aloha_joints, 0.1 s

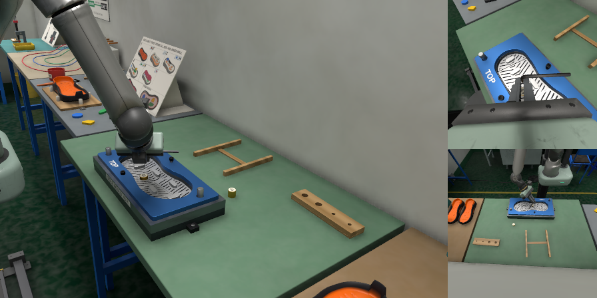R joints 55 34 9 120 50 53 -146, 414 -185 96, 36 61 -71, 86 -52 -1, 5. Torso joints 519. Base. Camera 44 -1019 538, 55 72 -42, 81 -59 4
[0.958, 0.602, 0.156, 2.097, 0.866, 0.926, -2.549, 0.05, 0.519, 0.000, 0.000, 0.000]

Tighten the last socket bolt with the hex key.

[0.874, 0.681, 0.172, 1.920, 0.796, 0.978, -2.457, 0.00, 0.519, 0.000, 0.000, 0.000]
